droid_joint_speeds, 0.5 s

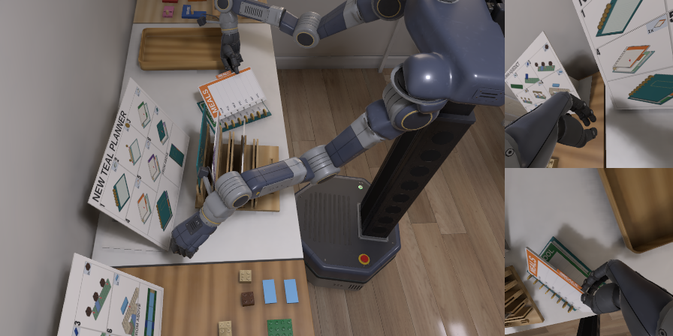R joints 19 53 -11 40 34 -110 45, 536 -213 96, -50 77 -40, 32 -27 -91, 0, tips 16 39 124, 24 54 125, 6 52 125, -10 43 56, -22 42 51. L joints 9 35 29 77 -15 -67 -2, 567 468 96, 5 3 -100, -80 -60 -6, 8, tips 15 -36 125, 23 -58 126, 6 -58 125, -10 -40 66, -22 -39 59. Torso joints 582. Base. Camera 393 879 1075, 3 -57 -82, -99 -11 4

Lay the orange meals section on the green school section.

[0.01, -0.15, 0.05, 0.12, 0.03, 0.04, 0.08, 1.00, 0.000, 0.000, 0.000, 0.000, 0.000, 0.000, 0.000, 0.000, 0.000, 0.000, 0.000, 0.000, 0.000, 0.000, 0.000, 0.00, 0.00, 0.00, 0.00, 0.00, 0.00, 0.00, 0.92, 0.000, 0.000, 0.000, 0.000, 0.000, 0.000, 0.000, 0.000, 0.000, 0.000, 0.000, 0.000, 0.000, 0.000, 0.000, 0.000, 0.000, 0.000, 0.000]
